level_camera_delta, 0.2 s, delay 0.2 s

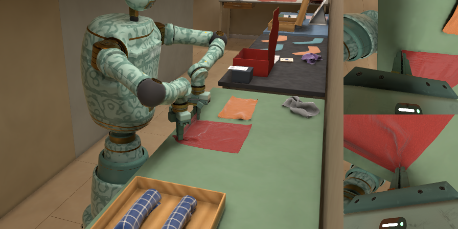R 30 687 1450, 0 100 1, 42 1 -91, 2. L 115 688 1667, 0 100 1, 93 0 -37, 2. Base. Camera 1512, 0 38 93, 100 0 0

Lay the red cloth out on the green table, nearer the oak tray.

R498501497499500501533 L492499504499500501526 B500500500
